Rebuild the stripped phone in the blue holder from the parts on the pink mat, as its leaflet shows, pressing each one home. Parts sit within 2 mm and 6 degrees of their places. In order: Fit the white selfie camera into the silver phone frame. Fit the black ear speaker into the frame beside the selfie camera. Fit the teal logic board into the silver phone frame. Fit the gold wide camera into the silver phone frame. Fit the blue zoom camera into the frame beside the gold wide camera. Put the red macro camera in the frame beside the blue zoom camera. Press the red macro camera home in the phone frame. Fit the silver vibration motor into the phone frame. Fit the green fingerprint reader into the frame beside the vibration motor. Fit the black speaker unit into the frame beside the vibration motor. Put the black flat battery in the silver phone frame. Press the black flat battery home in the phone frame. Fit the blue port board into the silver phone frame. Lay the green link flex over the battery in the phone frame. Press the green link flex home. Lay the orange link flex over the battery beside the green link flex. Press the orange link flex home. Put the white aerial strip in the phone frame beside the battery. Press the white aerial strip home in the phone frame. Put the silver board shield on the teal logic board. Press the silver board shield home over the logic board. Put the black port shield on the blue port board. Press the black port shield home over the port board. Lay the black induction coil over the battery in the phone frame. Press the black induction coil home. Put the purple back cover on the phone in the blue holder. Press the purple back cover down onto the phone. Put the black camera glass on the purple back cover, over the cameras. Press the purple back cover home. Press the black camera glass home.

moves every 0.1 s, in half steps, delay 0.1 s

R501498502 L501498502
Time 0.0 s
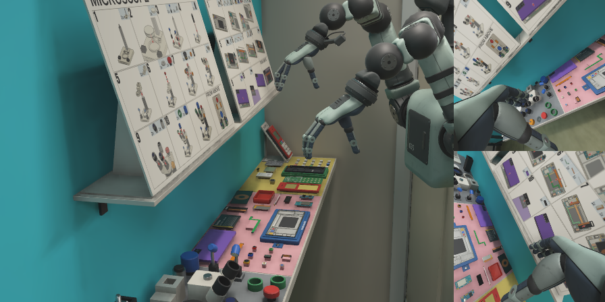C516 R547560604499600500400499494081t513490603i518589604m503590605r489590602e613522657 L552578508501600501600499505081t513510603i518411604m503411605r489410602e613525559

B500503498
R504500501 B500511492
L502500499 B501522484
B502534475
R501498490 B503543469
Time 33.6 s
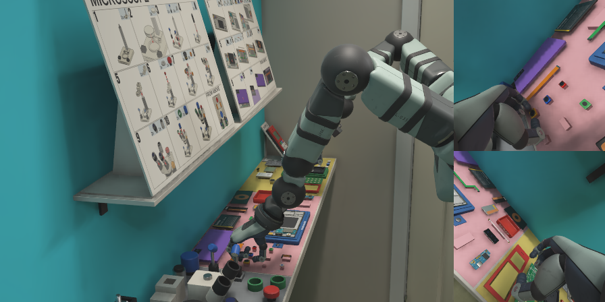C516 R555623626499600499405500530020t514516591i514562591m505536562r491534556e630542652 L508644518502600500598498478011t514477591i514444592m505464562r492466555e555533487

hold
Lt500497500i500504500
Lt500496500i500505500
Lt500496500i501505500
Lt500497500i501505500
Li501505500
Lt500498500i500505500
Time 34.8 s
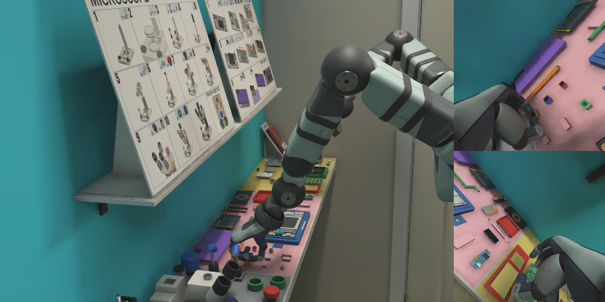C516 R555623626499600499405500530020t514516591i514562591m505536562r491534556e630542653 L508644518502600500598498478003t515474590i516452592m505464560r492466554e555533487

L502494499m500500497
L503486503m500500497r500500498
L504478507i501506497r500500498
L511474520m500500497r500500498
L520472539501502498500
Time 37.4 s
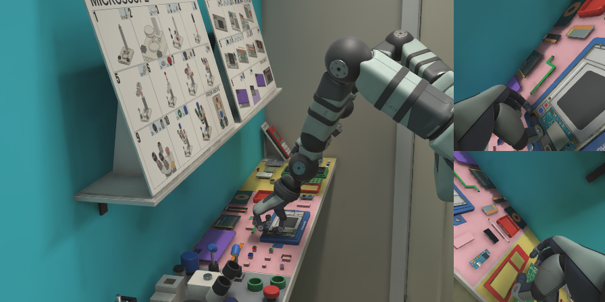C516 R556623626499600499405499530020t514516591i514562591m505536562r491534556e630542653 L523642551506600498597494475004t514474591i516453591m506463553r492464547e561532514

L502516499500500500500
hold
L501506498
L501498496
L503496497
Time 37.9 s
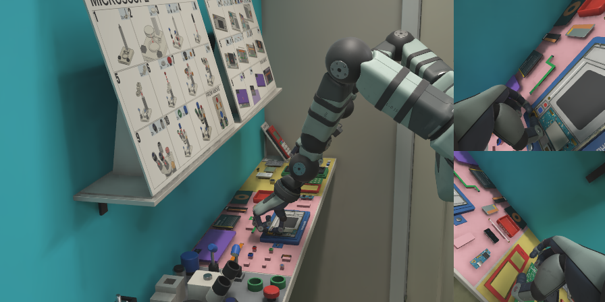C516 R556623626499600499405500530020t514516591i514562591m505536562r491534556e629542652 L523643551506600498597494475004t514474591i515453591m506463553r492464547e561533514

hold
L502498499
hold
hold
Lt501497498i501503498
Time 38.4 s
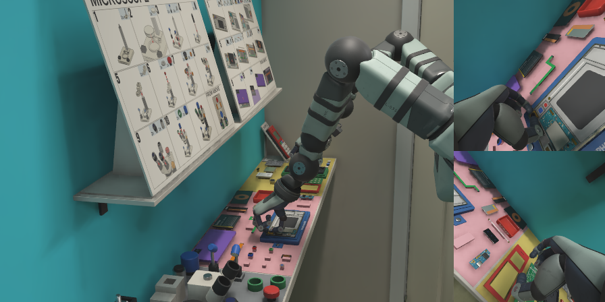C516 R555623626499600499405499530020t514516591i514562591m505536562r491534556e630542652 L523642551506600498597494475004t514474591i515453592m506463553r492464547e561533514

Lt500501500i500501500
Li500499500
Lt500501500
Lt500501500i500498500
Lt500504500i499493500m500501504r500501504
Lt500503500i499493500m500500505r500502505
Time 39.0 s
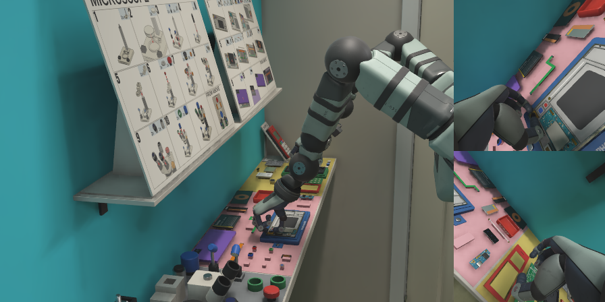C516 R555623626499600499405500530020t514516591i514562591m505536562r491534556e630542653 L523642551506600498597494475007t514476591i515450592m506463554r492465548e561533514

Lm500500505r500502505
Lm500500505r500501505
Li500499500m500500505
L501496496t500499500
L501492496
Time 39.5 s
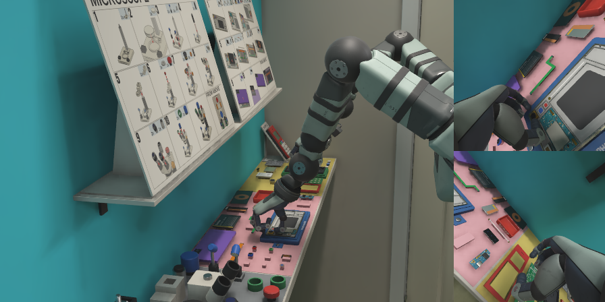C516 R555623626499600499405500530020t514516591i514562591m505536562r491534556e630542652 L523642551506600498597494475012t514478591i515445592m506463561r492467555e561532514

L500484494t501498500
L497478489
L491474474501500502500
L480478455501498502500
L469486435501498502500
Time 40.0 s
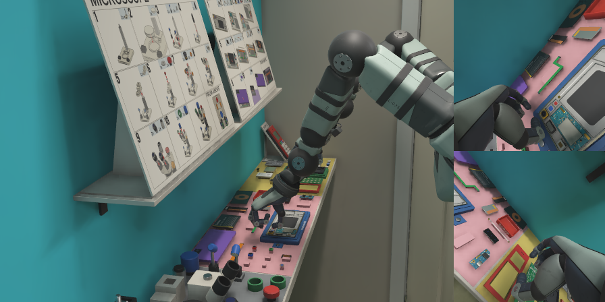C516 R555623626499600499405500530020t514516591i514562591m505536562r491534556e630542652 L521638548505600498597495475010t515476591i515445592m506463562r492466555e563529511

L461498418503498505500
L461508418503498505500
L468520429501498504500
L477526450
L487528471
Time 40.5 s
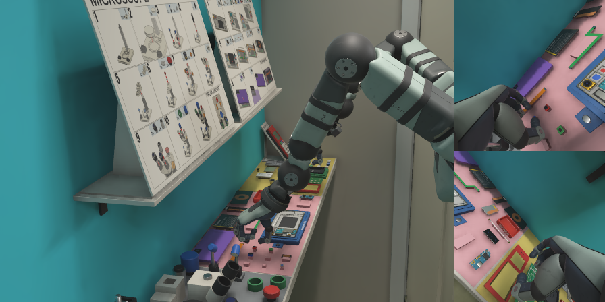C516 R555623626499600499405500530020t514516591i514562591m505536562r491534556e630542653 L512640529502600499597498477010t515476591i515445592m506463562r492466555e559529496

L496522486
L500514494
L501506498
hold
hold
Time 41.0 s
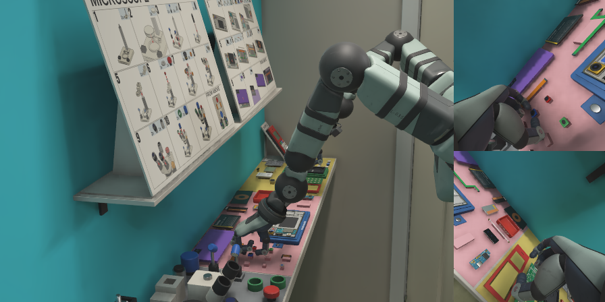C516 R555623626499600499405500530020t514516591i514562591m505536562r491534556e630542653 L511644527501600499597499477010t515476591i515445592m506463562r492466555e555533494

hold
L502500499t500497500i500504500
Lt500496500i501505500
Li501505500
Lt500497500i501505500
Li500505500
Li500505500
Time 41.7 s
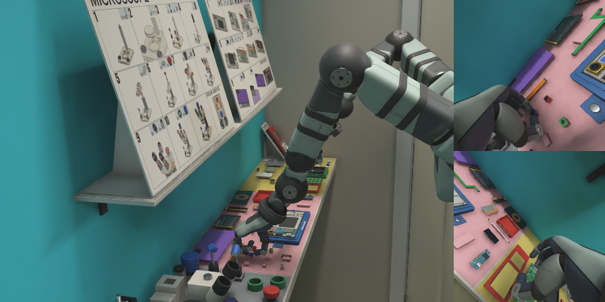C516 R555623626499600499405500530020t514516591i514562591m505536562r491534556e630542653 L511644527501600499597499477003t515473591i516450592m506463562r492466555e555533494

Lt500502499i500501499
Lt500499498i501502498
Lt500496498i501503498m500500497r500500498
Lt501495498i501505498
L502496499t501494498i501506498r500500497
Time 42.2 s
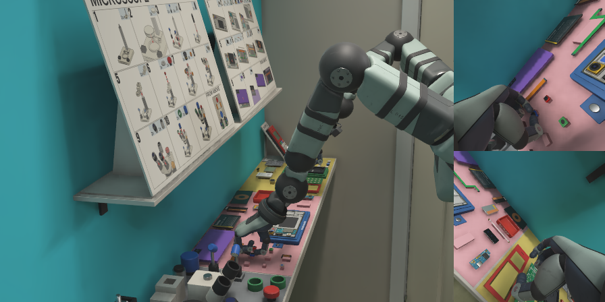C516 R555623626499600499405500530020t514516591i514562591m505536562r491534556e630542653 L511644527501600499597499477002t515473590i516453591m506463562r492466555e555533494

L502494499i501506497m500500497
L503486503r500500498
L506476510t500493497m500500497r500500498
L514470525m500500497r500500498
L524470546502500501500e515484527
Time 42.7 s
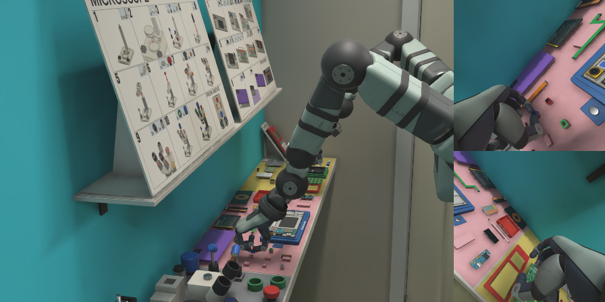C516 R555623626499600499405500530020t514516591i514562591m505536562r491534556e630542653 L511641528501600500597499477002t515473591i516454592m506463557r492466551e557531495

L535474568m500500498r500500498e518488547
L544482585e521494566
L546494586m500499498r500499498
L541504576
L530514556
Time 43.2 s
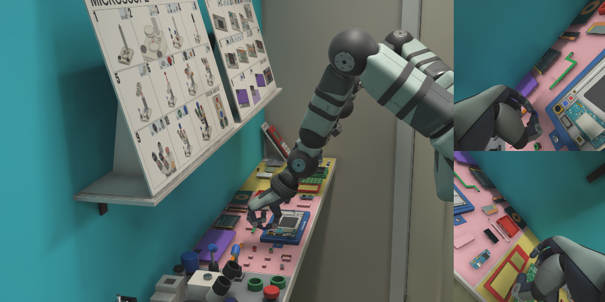C516 R555623626499600499405500530020t514516591i514562591m505536562r491534556e630542653 L521636548501600500597499477002t515472591i516454592m506462553r492466548e563529511

L518518532
L509516513r500499499
hold
L502500499
hold
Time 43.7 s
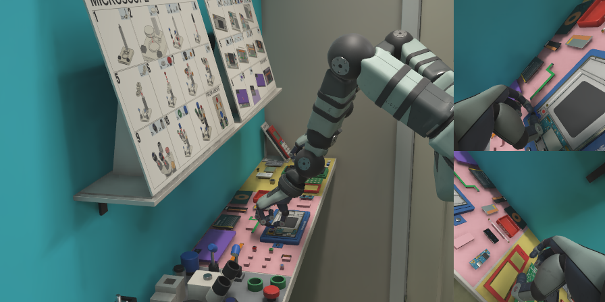C516 R555623626499600499405500530020t514516591i514562591m505536562r491534556e629542652 L524640554501600500597499477002t515472591i516454592m506462553r492465547e563531516

hold
L501504498
L499508498
L499510498
L501508498
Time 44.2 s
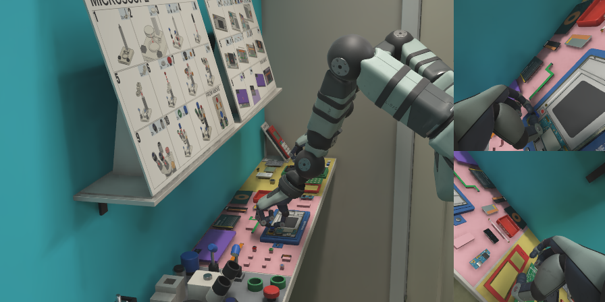C516 R555623626499600499405500530020t514516591i514562591m505536562r491534556e630542653 L524641554501600500597499477002t515472591i516454592m506462553r492465547e563532517

L501508498
L501510496
L501514496
L503518497
L501516498
